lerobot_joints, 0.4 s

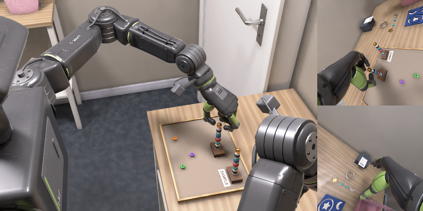R joints 93 36 -58 89 -117 98 -137, 573 -194 305, 0 0 -100, 100 0 0, 96, tips 15 -12 123, 21 106 124, 4 106 125, -13 107 122, -28 104 102. L joints 97 55 -100 102 89 -48 6, 522 186 114, 0 0 -100, -73 68 0, 13, tips 17 -27 106, 17 -67 107, 6 -44 73, -10 -40 64, -22 -40 57. Torso joints 357. Base. Camera 271 -485 853, 9 73 -67, 98 -17 -5
{"right_j1.pos": 93.1, "right_j2.pos": 36.3, "right_j3.pos": -58.4, "right_j4.pos": 88.5, "right_j5.pos": -117.3, "right_j6.pos": 98.2, "right_j7.pos": -137.3, "right_grip.pos": 100, "right_thumb_x.pos": 15.0, "right_thumb_y.pos": -12.0, "right_thumb_z.pos": 123.1, "right_index_x.pos": 21.1, "right_index_y.pos": 105.6, "right_index_z.pos": 124.2, "right_middle_x.pos": 4.0, "right_middle_y.pos": 106.2, "right_middle_z.pos": 125.3, "right_ring_x.pos": -12.5, "right_ring_y.pos": 106.7, "right_ring_z.pos": 121.6, "right_little_x.pos": -28.2, "right_little_y.pos": 104.4, "right_little_z.pos": 102.2, "left_j1.pos": 97.1, "left_j2.pos": 54.6, "left_j3.pos": -100.2, "left_j4.pos": 102.1, "left_j5.pos": 89.4, "left_j6.pos": -47.9, "left_j7.pos": 5.5, "left_grip.pos": 13, "left_thumb_x.pos": 17.1, "left_thumb_y.pos": -27.3, "left_thumb_z.pos": 106.1, "left_index_x.pos": 17.3, "left_index_y.pos": -66.6, "left_index_z.pos": 107.5, "left_middle_x.pos": 6.4, "left_middle_y.pos": -43.6, "left_middle_z.pos": 72.8, "left_ring_x.pos": -9.7, "left_ring_y.pos": -40.2, "left_ring_z.pos": 63.5, "left_little_x.pos": -21.7, "left_little_y.pos": -39.8, "left_little_z.pos": 57.2, "t1.pos": 356.9, "forward.pos": 0.0, "left.pos": 0.0, "turn_left.pos": 0.0}

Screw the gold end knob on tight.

{"right_j1.pos": 92.6, "right_j2.pos": 36.5, "right_j3.pos": -58.5, "right_j4.pos": 89.0, "right_j5.pos": -117.5, "right_j6.pos": 97.8, "right_j7.pos": -137.1, "right_grip.pos": 100, "right_thumb_x.pos": 14.9, "right_thumb_y.pos": -11.9, "right_thumb_z.pos": 123.1, "right_index_x.pos": 21.1, "right_index_y.pos": 105.6, "right_index_z.pos": 124.3, "right_middle_x.pos": 3.9, "right_middle_y.pos": 106.2, "right_middle_z.pos": 125.3, "right_ring_x.pos": -12.6, "right_ring_y.pos": 106.7, "right_ring_z.pos": 121.6, "right_little_x.pos": -28.2, "right_little_y.pos": 104.3, "right_little_z.pos": 102.2, "left_j1.pos": 100.3, "left_j2.pos": 50.7, "left_j3.pos": -104.5, "left_j4.pos": 111.6, "left_j5.pos": 60.5, "left_j6.pos": -62.1, "left_j7.pos": 64.7, "left_grip.pos": 12, "left_thumb_x.pos": 17.1, "left_thumb_y.pos": -28.1, "left_thumb_z.pos": 106.2, "left_index_x.pos": 17.4, "left_index_y.pos": -67.0, "left_index_z.pos": 107.3, "left_middle_x.pos": 6.4, "left_middle_y.pos": -43.7, "left_middle_z.pos": 73.6, "left_ring_x.pos": -9.7, "left_ring_y.pos": -40.2, "left_ring_z.pos": 65.5, "left_little_x.pos": -20.8, "left_little_y.pos": -38.7, "left_little_z.pos": 59.1, "t1.pos": 360.6, "forward.pos": 0.1, "left.pos": 0.0, "turn_left.pos": 0.0}
